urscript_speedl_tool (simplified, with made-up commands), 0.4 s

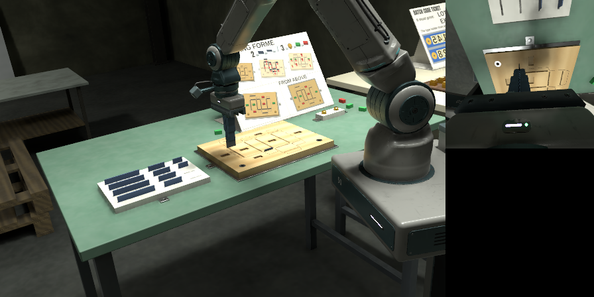R -21 429 1124, -1 100 0, -49 0 87, 1. Base. Camera 517, -4 38 92, 100 10 0

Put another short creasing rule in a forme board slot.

speedl(in_tool([-0.229, -0.025, 0.001, 0.00, 0.00, 0.00]), a=5)
rq_move(255)
set_base([0.000, 0.000, 0.000])
